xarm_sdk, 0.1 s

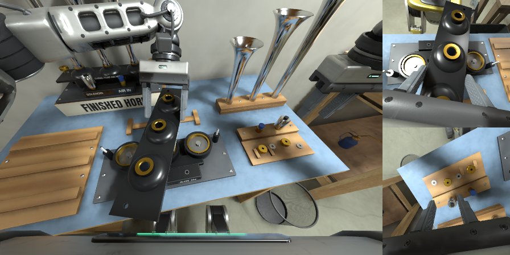R 333 -295 128, 0 0 -100, 0 100 0, 44. L 344 67 110, -63 6 -77, 11 99 -1, 79. Base. Head 0 52. Camera 116 0 344, 62 0 -78, 0 -100 0
right.set_servo_cartesian([333.4, -294.6, 128.2, -180.0, 0.2, -180.0])
right.set_gripper_position(339)
left.set_servo_cartesian([344.4, 66.6, 110.3, -179.4, -39.3, 173.3])
left.set_gripper_position(614)
base.move(0.0, 0.0, 0.0)
head.move(0.0, 51.6)

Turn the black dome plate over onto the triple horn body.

right.set_servo_cartesian([333.2, -294.7, 128.9, -180.0, 0.2, -180.0])
left.set_servo_cartesian([332.4, 58.6, 111.0, -179.3, -39.3, 157.5])
left.set_gripper_position(536)
